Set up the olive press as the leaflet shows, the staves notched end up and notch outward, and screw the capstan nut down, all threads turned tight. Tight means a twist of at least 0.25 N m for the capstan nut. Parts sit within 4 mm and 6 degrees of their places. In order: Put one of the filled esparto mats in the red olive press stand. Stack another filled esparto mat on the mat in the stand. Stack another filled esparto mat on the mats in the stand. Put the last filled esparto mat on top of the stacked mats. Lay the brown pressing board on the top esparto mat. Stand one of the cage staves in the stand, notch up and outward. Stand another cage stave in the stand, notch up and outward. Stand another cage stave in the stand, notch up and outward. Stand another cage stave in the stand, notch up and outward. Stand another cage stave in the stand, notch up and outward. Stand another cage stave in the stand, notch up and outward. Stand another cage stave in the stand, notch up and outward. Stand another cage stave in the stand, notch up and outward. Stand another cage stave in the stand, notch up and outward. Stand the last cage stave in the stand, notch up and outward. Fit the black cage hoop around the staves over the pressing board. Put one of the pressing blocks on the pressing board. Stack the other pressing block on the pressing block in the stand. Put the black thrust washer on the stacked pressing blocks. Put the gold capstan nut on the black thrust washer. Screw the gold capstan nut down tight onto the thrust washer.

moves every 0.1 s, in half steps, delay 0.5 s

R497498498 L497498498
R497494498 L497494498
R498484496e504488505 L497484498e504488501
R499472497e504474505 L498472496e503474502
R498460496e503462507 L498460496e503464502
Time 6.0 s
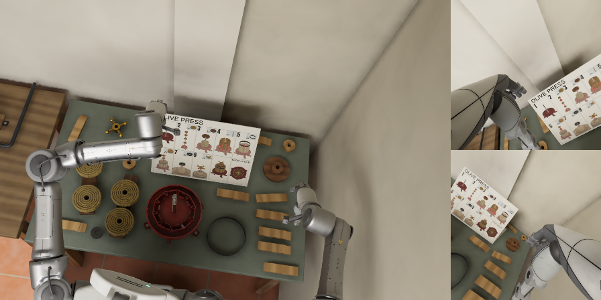C564 R599848368500600500507500600104t509490633i525612635m507613635r489613631e587791258 L480839435500600500493500400104t509510633i525388635m506387635r489387631e398819382

R497450498e501458506 L497452498e504458501
R497444498e501456506 L497444498e507454500
R497450498e501456506 L498448496e506456499
R497456498e501458506 L499456497e504458501
R498458499e504460505 L498458499e504460501
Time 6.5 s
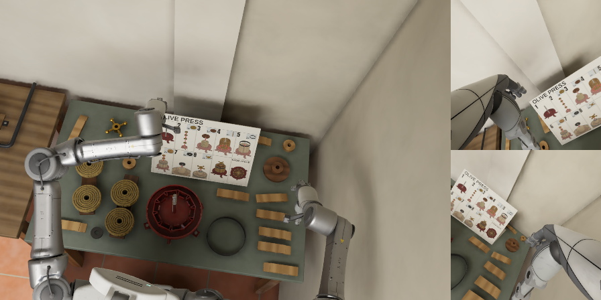C564 R599843368500600500507500600104t509490633i525612635m507613635r489613631e587786257 L480833435500600500493500400104t509510633i525388635m506387635r489387631e398814382

R499456497e504460505 L497458498e503460502
R498456496e504458505 L497458498e502460501
R497456498e504458505 L497458498e502460501
R497454498e503458507 L497454498e504460501
R497458498e503460507 L497456498e503462502
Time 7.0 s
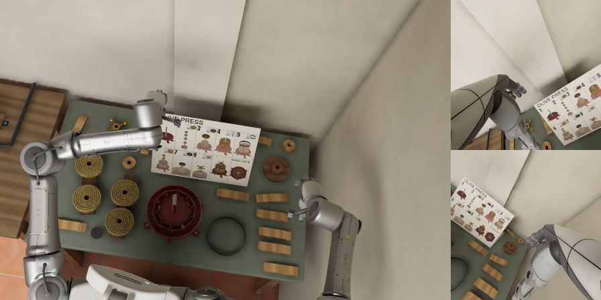C564 R599830368500600500507500600104t509490633i525612635m507613635r489613631e587775258 L480820435500600500493500400104t509510633i525388635m506387635r489387631e398802382

R497458498e504460505 L498458496e504460501
R498458496e504460505 L498460496e502460501
R498458496e504458505 L497458498e502460501
R497464498e506460506 L497466498e501464503
R497476498e506470506 L497476498e501476503
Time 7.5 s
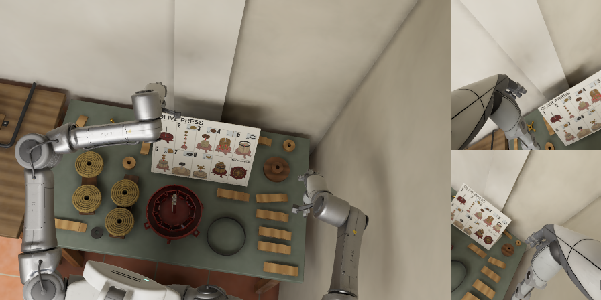C564 R599819368500600500507500600104t509490633i525612635m507613635r489613631e587763258 L480809435500600500493500400104t509510633i525388635m506387635r489387631e398791382

hold
hold
hold
hold
hold
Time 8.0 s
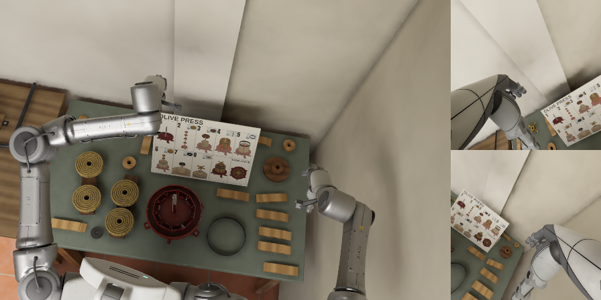C564 R598810368500600500507500600104t509490633i525612635m507613635r489613631e587753258 L480800435500600500493500400104t509510633i525388635m506387635r489387631e398781382

B500499501
B503496510
B508491525
B513485541
B517480554
B521477564
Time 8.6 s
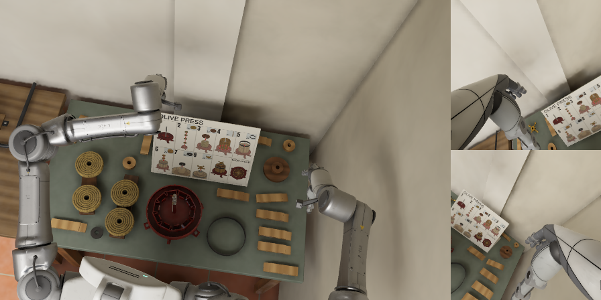C564 R599810368500600500507500600104t509490633i525612635m507613635r489613631e587753258 L480800435500600500493500400104t509510633i525388635m506387635r489387631e398781382

B522475568
B522475568
B520477563
B517481554
B513485541
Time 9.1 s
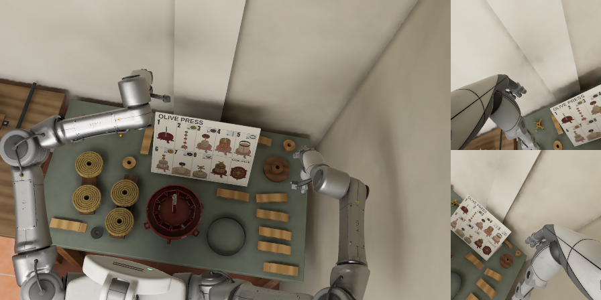C564 R591810392499600500493500600104t509490633i525612635m507613635r489613631e596753285 L464800441500600500507500400104t509510633i525388635m506387635r489387631e389781377

B508491524
hold
hold
hold
hold
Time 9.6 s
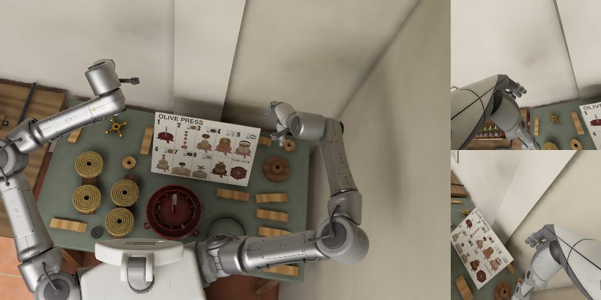C564 R571810428500600499471500596104t509490633i525612635m507613635r489613631e600753322 L437800447500600500529500404104t509510633i525388635m506387635r489387631e378781368

hold
R499500502
Lt500503499i500496498m500499499
Lt499511495i500486493m500491495r500496498
Lt498521489i500474484m500485491r500486492
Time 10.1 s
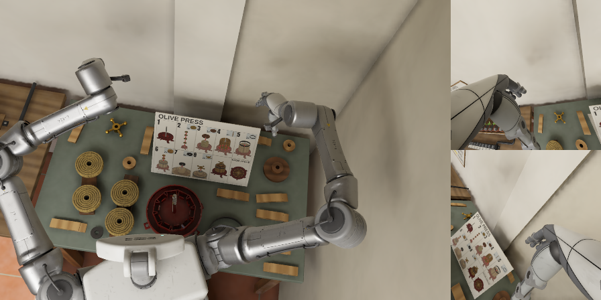C564 R569809430500600500468500595104t509490633i525612635m507613635r489613631e600753324 L434800447500600500532500405104t509510633i525388635m506387635r489387631e377781368

Lt497524485i500476481m500478484r500476484
Lt498519487i500483484m500480484r500477482
Li500493491m500487489r500487488
Li500497496m500492493r500494494
Lm500496496r500496495
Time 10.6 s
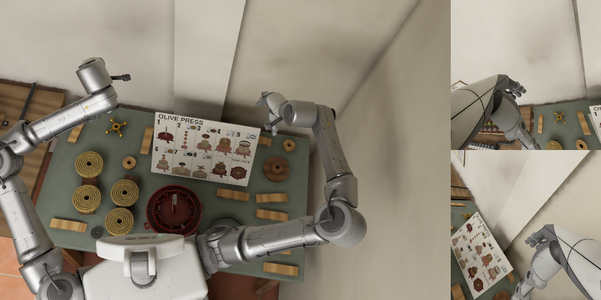C564 R569810431500600500468500595104t509490633i525612635m507613635r489613631e600753324 L434800448500600500532500405104t508516631i525379631m507383632r489385630e378781368

hold
Lt500501498
hold
L498498496i500501501m500501501r500501501
L499512487498508499500t500498502i500505505m500505505r500504505
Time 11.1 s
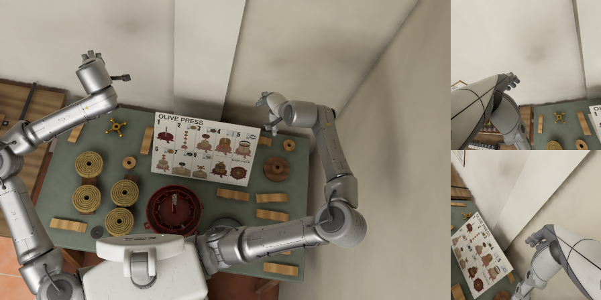C564 R569810431500600500468500595104t509490633i525612635m507613635r489613631e600753324 L434800448500600500532500405104t506537618i525358612m507359614r489360611e378781368

L499530473496518495500t501494504i500508508m500508508r500508508
L499554458494530491500t501492508i500510510m500510510r500510510
L500574445491542489500t501489509i500511509m500511509r500511509
L500584438486548488500t501490507i500506505m500506505r500505504
L500586438486548488500t501495503i500506504m500506504r500505504
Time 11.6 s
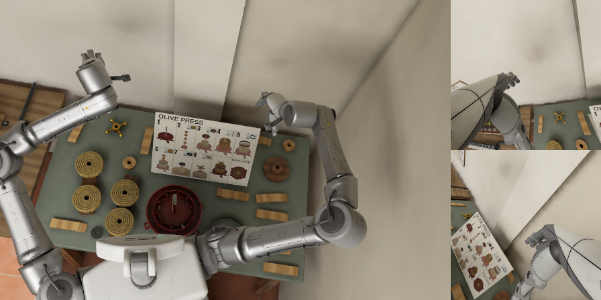C564 R569810431500600500468500595104t509490633i525612635m507613635r489613631e600753324 L434802446500600499528499404104t506538616i525361615m507360615r489359611e377782368

L503586437487548487500r500504503
L505586438487548487500
L503588437487550487500t500499500e458566472
L503588437486550486500t500501500i500501501e468564476
L503588437486548486500t499497502i500503502m500502501
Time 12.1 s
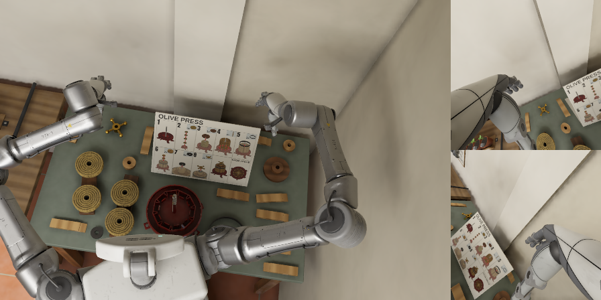C564 R568810431500600500468500595104t509490633i525612635m507613635r489613631e600753324 L435820433506599489493490401104t507526625i525372625m507371625r489370621e361797362

L502588439486548488500t500499500i500501500m499500500
L505588438486548488500t500496501i500502500m500501500
L505586438487548487500t499493502i500503501m500502500
L505588438487550487500t499490504i500505502m500503501
L505588438486550488500t500503499i500497499m500499500r500499500
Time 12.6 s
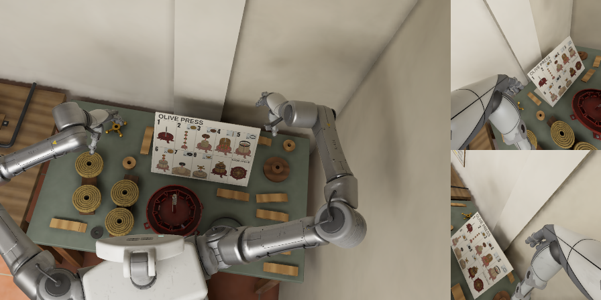C564 R569810431500600500468500595104t509490633i525612635m507613635r489613631e600753324 L436844417510596475449483416104t507525627i525375627m507374627r489374623e350815355

L506588437486548488500t499505497
L506588437489548488500
L506588437489548488500r500501500
L506586440488548489500
L506586440488548489500
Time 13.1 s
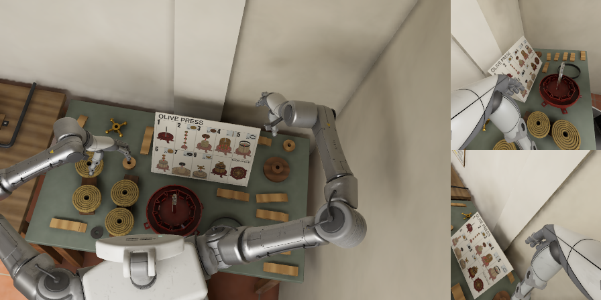C564 R569810431500600500468500595104t509490633i525612635m507613635r489613631e600753324 L438867400505592461415483450104t508517630i525379629m506377628r489374623e348833351

L508586438486548488500
L506586437488548489500
L508586438489548488500
L506582451491538492500
L502574468494524494500
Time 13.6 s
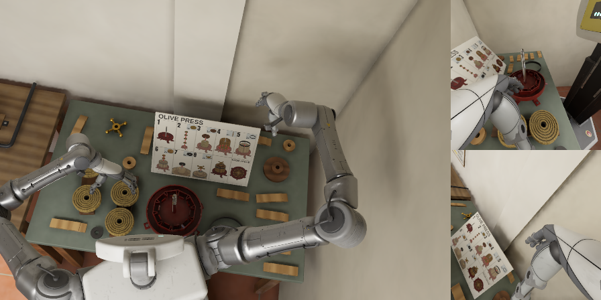C564 R569810431500600500468500595104t509490633i525612635m507613635r489613631e600753324 L439891384494587451401490493104t507523626i525374627m506375627r489374623e353850350

L499548483498512499500
L500518493500504500500
L499502497
hold
hold
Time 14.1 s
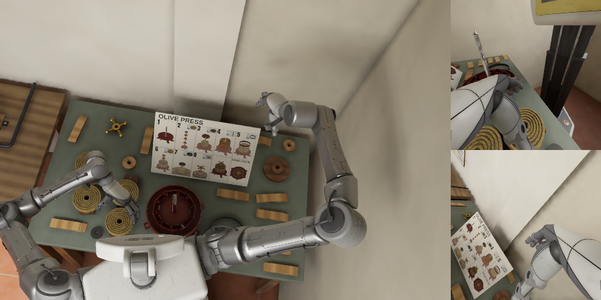C564 R569810431500600500468500595104t509490633i525612635m507613635r489613631e600753324 L440914370483583447405500530104t507523626i525374627m506375627r489374623e362865350

hold
hold
L497496498
hold
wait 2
L499520497
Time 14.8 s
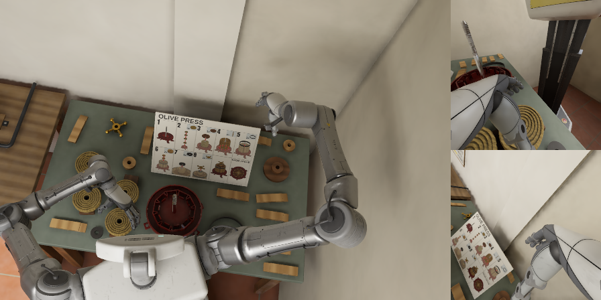C564 R569810431500600500468500595104t509490633i525612635m507613635r489613631e600753324 L441916369482583447405500532104t507523626i525374627m506375627r489374623e362866349

L501542498
L501556498
L499556497
L499544497
L499524497
L499510497
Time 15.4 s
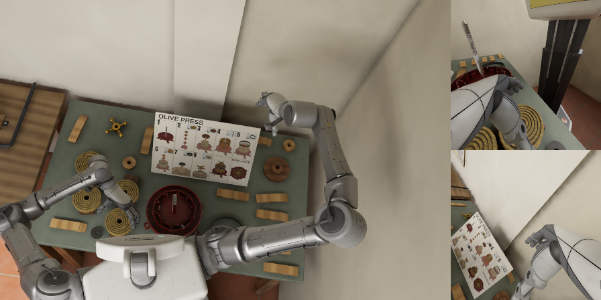C564 R569810431500600500468500595104t509490633i525612635m507613635r489613631e600753324 L440919369482583447405500532104t507523626i525374627m506375627r489374623e363868349

hold
hold
hold
Lt500496501i500503502m500503502r500503502
Lt501493504i500507505m500507505r500506504
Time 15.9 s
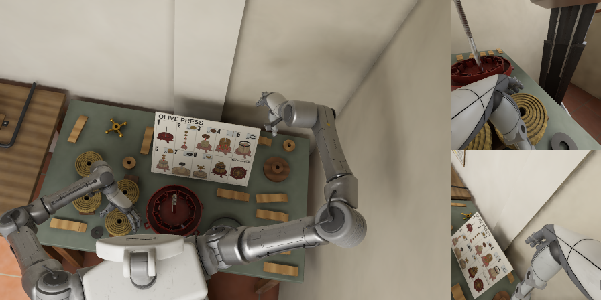C564 R569810431500600500468500595104t509490633i525612635m507613635r489613631e600753324 L441930369482583447405500532104t507523626i525374627m506375627r489374623e366873347

Lt501490505i500510506m500510506r500509506
Lt501490506i500511507m500511506r500511506
Lt500496502i500511504m500511503r500511504
Lt499505498i500511503m500511502r500511502
Lt498509496i500502501m500500499r500499500
Lt498493502i499504501m500499500r500502501
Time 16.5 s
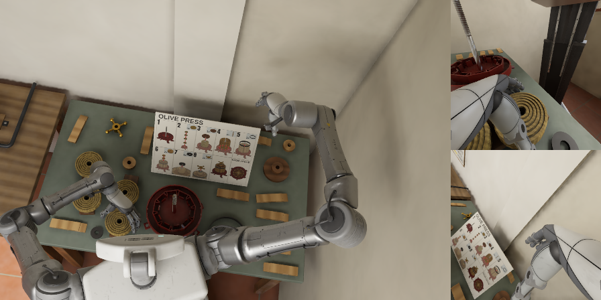C564 R569810431500600500468500595104t509490633i525612635m507613635r489613631e600753324 L441930369482583447405500532104t508517630i525380631m506381632r489380627e366873347

Lt498479505i499512502m500504500r500502501
Lt501461505i499526502m500519501r500507502
Lt500465503i499526501r500506501
Lt499469502i499527501r500507501
Lt499471502m500519500
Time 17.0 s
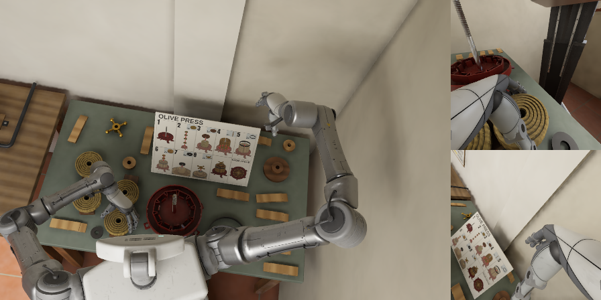C564 R569810431500600500468500595104t509490633i525612635m507613635r489613631e600753324 L441930369482583447405500532104t507520629i525390635m506388634r489387631e366873347

Lt498473502i499525502
Lt498474502r500509502
Lt498473502i499526502
L499488497t498472502i499529502
L499468497t498472502e492482509
L499440497t498472502i499528502r500509502e484468513
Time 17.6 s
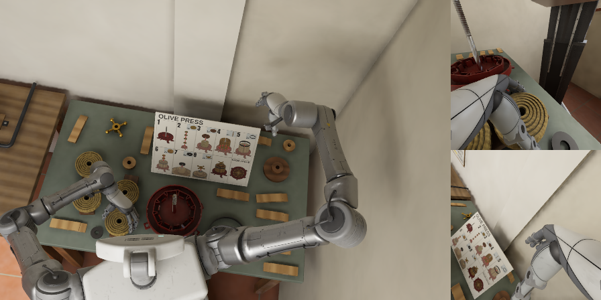C564 R569810431500600500468500595104t509490633i525612635m507613635r489613631e600753324 L441930369482583447405500532104t509511632i525391634m507389635r489388631e366873347

L501410498t497472502
L509398501500490500500t497472502
L524398504500476500500t497473502
L536404504498464499500t497473502r500508502
L543406507498458499500t497473502
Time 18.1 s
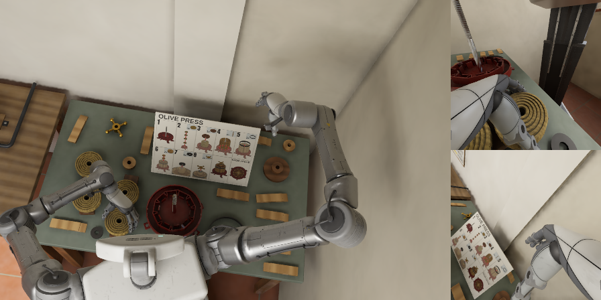C564 R569810431500600500468500595104t509490633i525612635m507613635r489613631e600753324 L441926369482583447405500532104t509512632i525391634m507389635r489388631e364869349

L548408508498454499500t497473502
L550408507498452499500t497473501
L550408507499450497500t497473501
L549408506501450498500t496474502
L550408507501452498500t496475502i498528503
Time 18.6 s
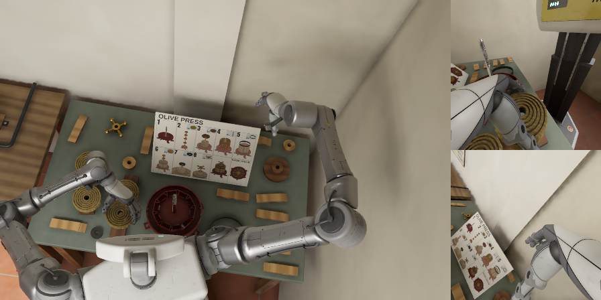C564 R569810431500600500468500595104t509490633i525612635m507613635r489613631e600753324 L447900370492583445401500513104t509512632i526391634m507389635r489387631e358860350

L554414505499456497500t496475502
L565432507499464497500t496475502i498530503
L580460513499478497500t496475501i498531502
L595484515501488498500t496475501m499521500
L602500517t496475501i498530502
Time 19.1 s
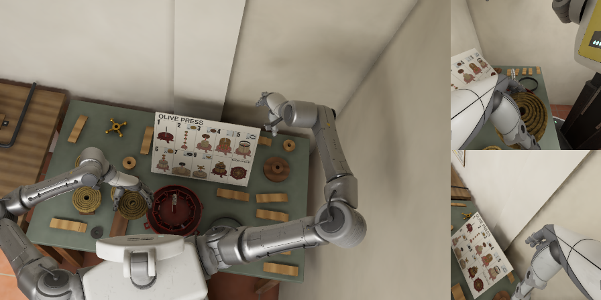C564 R569810431500600500468500595104t509490633i525612635m507613635r489613631e600753324 L462876373516583447405499469104t509511632i526390634m507388634r489387631e354851351

L591504515t495476501i498529502
L570504510t495476501
L543502504t495476501
L517500499t495476501
Lt495476501
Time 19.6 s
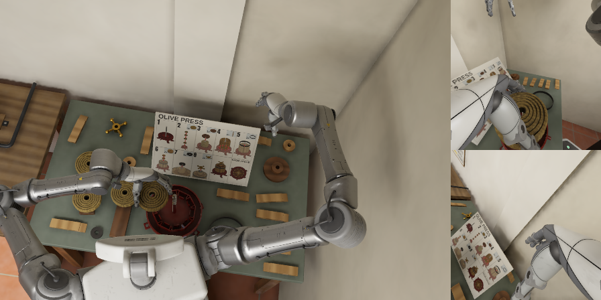C564 R569810431500600500468500595104t509490633i525612635m507613635r489613631e600753325 L486864377529583452414500449104t509511632i525390634m507388634r489387631e368848364

Lt495476501
L498498499500500500500t494477501
Lt494477501i499530503
Lt494477501
L499502497t494477501
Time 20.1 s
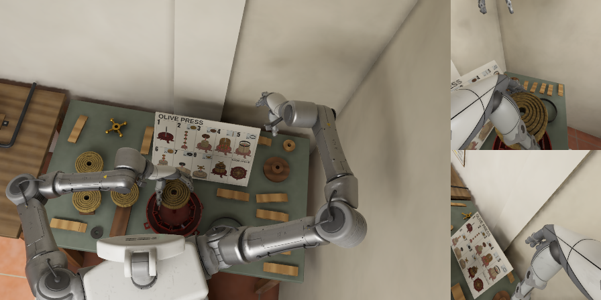C564 R569810431500600500468500595104t509490633i525612635m507613635r489613631e600753324 L497865379529583452414500448104t509511632i525390634m507388634r489387631e377849369

L499510497502500501500t494477501i498532502
L499518497503500502500t494477501
L499524497t493478501
L499538497t493478501i498530503
L499560497t493478501
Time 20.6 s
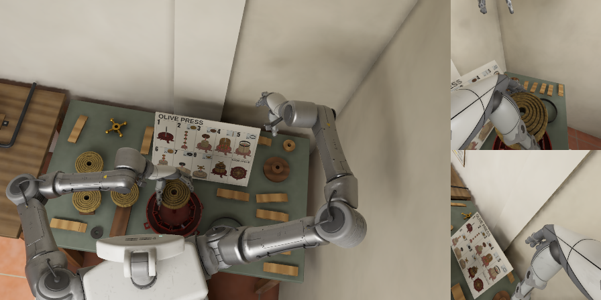C564 R569810431500600500468500595104t509490633i525612635m507613635r489613631e600753324 L497865379529583452414500449104t509511632i526390634m507388634r489387631e377849369

L498578499t493478501
L498590496t493478501i498532502r501508502
L498592496t493478501
L498592496t493478501
L499590497t493478501
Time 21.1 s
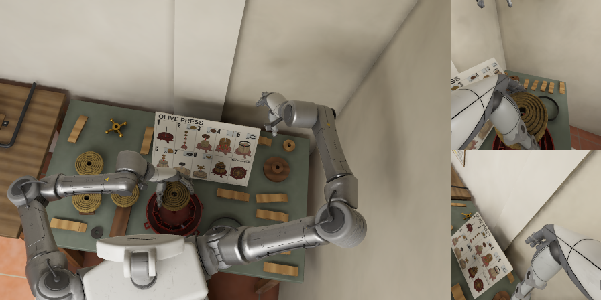C564 R569810431500600500468500595104t509490633i525612635m507613635r489613631e600753324 L497873379528584453414500449104t509511632i526390634m507388634r489387631e377855367

L499586497t493478501
L497566498t493478501i498531502
L497538498t493478501
L499514497t493478501
L499502497t493478501
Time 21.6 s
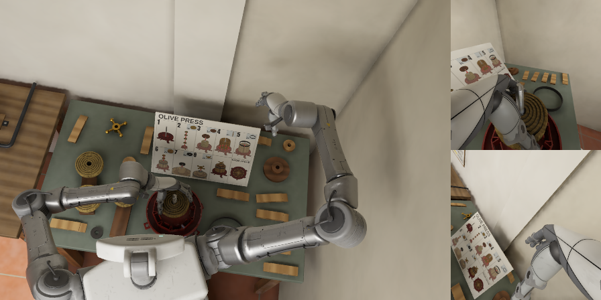C564 R569810431500600500468500595104t509490633i525612635m507613635r489613631e600753324 L497898379528583453414500449104t509511632i526390634m507388634r490387632e378869360

Lt493478501i498532502
Lt493478501
Lt493478501m500521501
L499498497t496490502i499516503m500511501r500504501
Lt500499500i500500501m499500500r499500500
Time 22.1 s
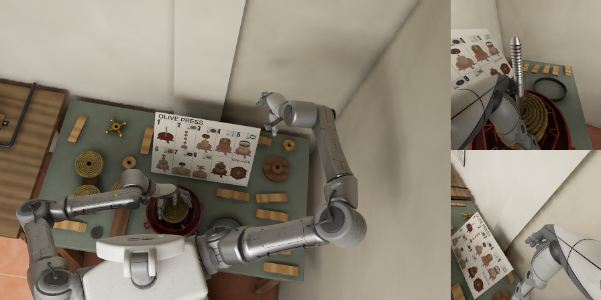C564 R569810431500600500468500595104t509490633i525612635m507613635r489613631e600753324 L497911379528584453414500449104t509511632i526390634m507388634r490387632e379874356

Lt500500501i500499500m500499500r500499500
Lt500499501r500498499
Li500499500m500499500
Lt500501500i500497500m500498500r500497498
Lt500503498i499494498m500495498r500494496
Lt499506497i499493497m500493496r499492495
Lt499508495i499491495m500491494r499493495
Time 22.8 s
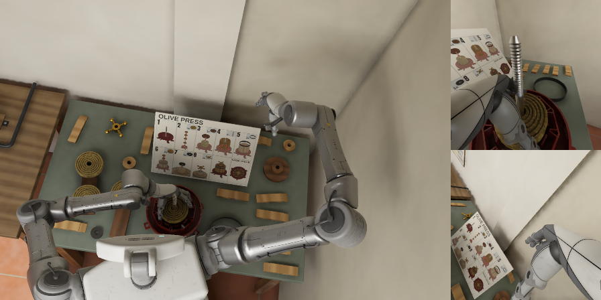C564 R569810431500600500468500595104t509490633i525612635m507613635r489613631e600753324 L497911379528584453414500449104t508513632i526390634m507387635r489386632e379874356

Lt499510495i500490494m500490493r499493494
Lt499505497i500493495m500493496r500492494
Lm500497498r500495497
Lt500500499i500499499
Lr500501502
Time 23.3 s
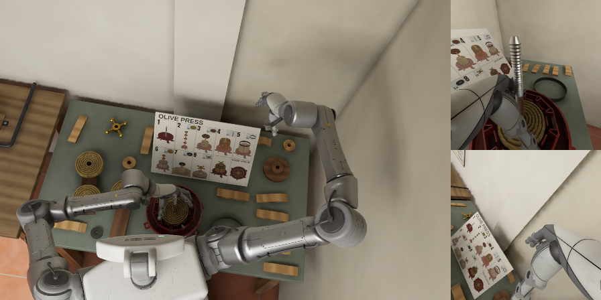C564 R569810431500600500468500595104t509490633i525612635m507613635r489613631e600753324 L497911379528584453414500449104t508517630i525382632m507382632r489379627e379874356

L499492497m500500501r500502502
L499478497r500502502
L493464507
L483454522
L470452545
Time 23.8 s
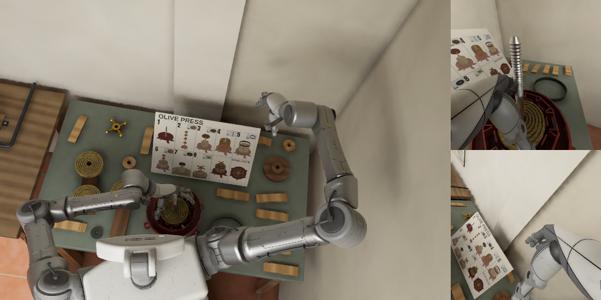C564 R569810431500600500468500595104t509490633i525612635m507613635r489613631e600753324 L497911379528584453414500448104t507523626i525374627m507374627r489371621e379874356

L457458568
L442470570498502499500
L426486550498506499500
L411500525500508500500
L400510506500510500500
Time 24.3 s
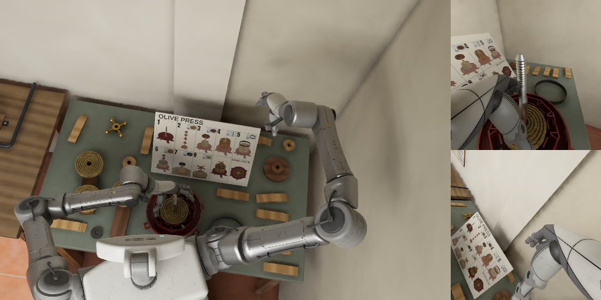C564 R569810431500600500468500595104t509490633i525612635m507613635r489613631e600753324 L495903383528584453414500449104t507523626i525374627m507374628r489373623e377867360

L395514495500512500500
L395518493500514500500
L395520493499514502500
L395518493499514502500
L395518493499514502500
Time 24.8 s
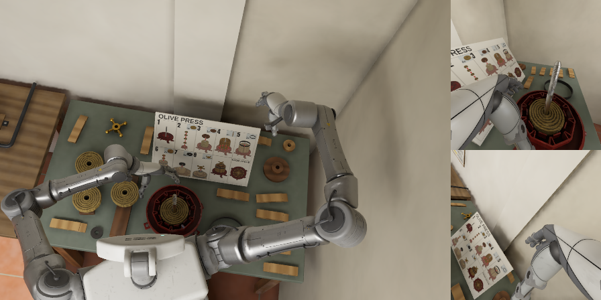C564 R569810431500600500468500595104t509490633i525612635m507613635r489613631e600753324 L473899396526583451412500453104t507523626i525374627m507374628r489373624e366860357

L395518493499514502500e468486472
L395520493497514501500e472486474
L393520491497514501500e475488476
L395518493499514502500
L395518493499514502500
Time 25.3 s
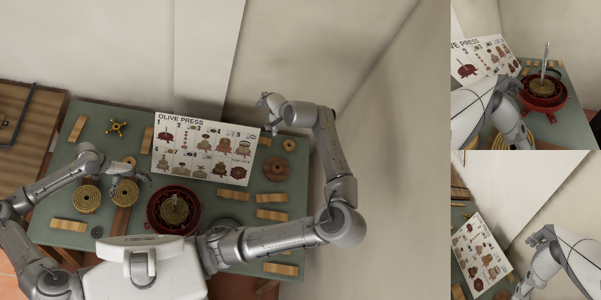C564 R569810431500600500468500595104t509490633i525612635m507613635r489613631e600753324 L447904395521584449407501463104t507523626i525374627m507374628r489373624e354858347

L409528492499512502500
L434542495499508502500
L464538496
L488520497
L497504498
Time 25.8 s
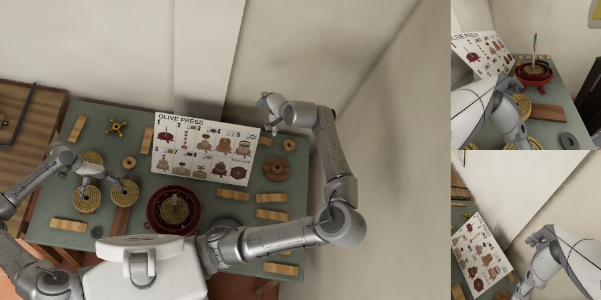C564 R569810431500600500468500595104t509490633i525612635m507613635r489613631e600753324 L419909393515583447403501475104t507523626i525374627m507374628r489373624e347855339

hold
hold
L499520497
L499542497
L499558497
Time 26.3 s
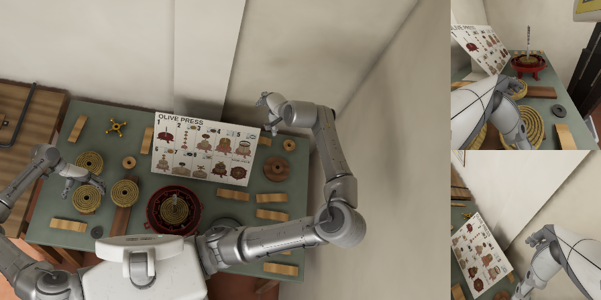C564 R569810431500600500468500595104t509490633i525612635m507613635r489613631e600753324 L407916392512583445402501479104t507523626i525374627m507374628r489373624e347857338

L501558498
L501542498e516516508
L499524497
hold
L499502497
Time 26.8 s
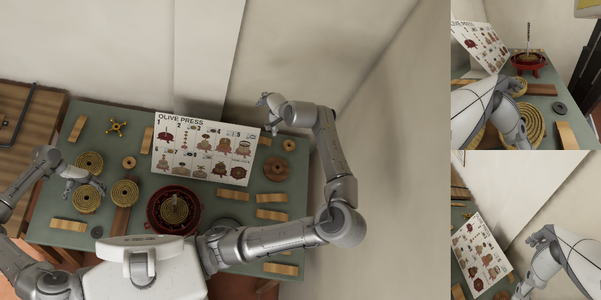C564 R569810431500600500468500595104t509490633i525612635m507613635r489613631e600753324 L407922392512583445402500479104t507523626i525374627m507374628r489373624e349861338

hold
L499500497
hold
hold
hold
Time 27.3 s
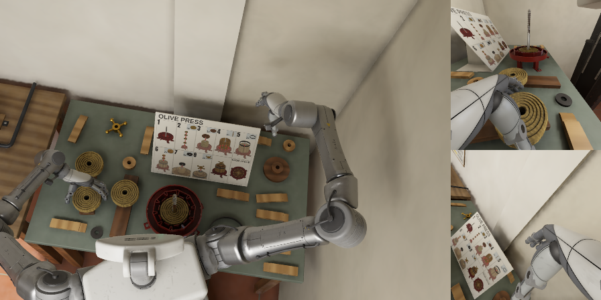C564 R569810431500600500468500595104t509490633i525612635m507613635r489613631e600753324 L407930392512583445402500479104t507523626i525374627m507374628r489373624e351863339

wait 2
Lt500496501i500504502m500505502r500505503
Lt501493504i500507505m500508505r500508505
Lt501490505i500510506m500511506r500511506
Lt501491505i500511506m500511505r500511505
Lt501496502i500511505m500512503r500511503
Lt499504498i500511503m500499500r500511502
L498500496t498508496i499500500m499500500r500502501
L498500496t498492502i499503500m500502500r500499500
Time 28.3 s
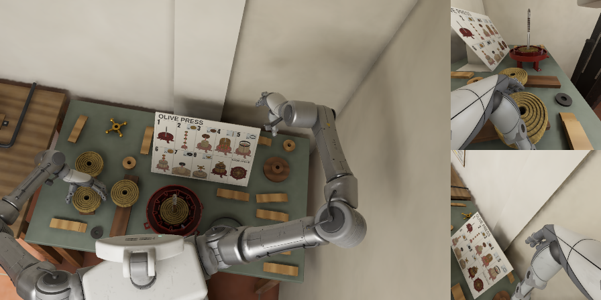C564 R569810431500600500468500595104t509490633i525612635m507613635r489613631e600753324 L407930392512583445402500479104t508517630i525380631m507381632r489381628e351863339

Lt498479505i499510502m500509501r500499500
Lt500465504i499523503m500517501r500505501
Lt500468503i499524502m500518501
L501498498500502500500t499470503m500519501r500507501
Lt499473502i498524502m500520501
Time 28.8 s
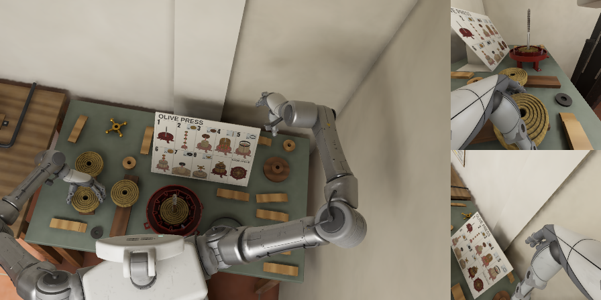C564 R569810431500600500468500595104t509490633i525612635m507613635r489613631e600753324 L407930392512583445402500479104t508519629i524389635m506386634r489390631e351864339

Lt499473502
L499500497t499472502
Lt498473502i497523502
L499488497t498473502r501508502
L499468497t498473501m501521500
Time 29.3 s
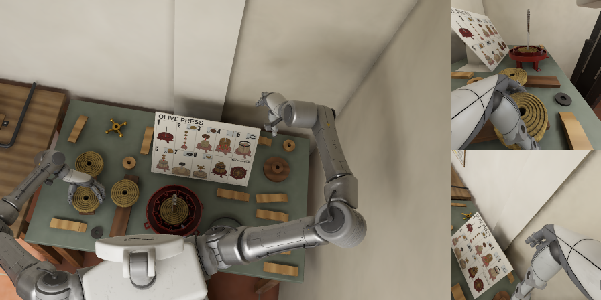C564 R569810431500600500468500595104t509490633i525612635m507613635r489613631e600753324 L407930392511583445402500480103t509510632i526393635m506388635r489389631e351863339

L499440497t498473501
L501412498t498473501i497525502m501522500r501508502
L517402497500496500500t498475501
L539410492500490500500t497475501e479462498
L561422488498486499500t497475501r501508502e484468499
L574430486499484497500t497475501i496527502
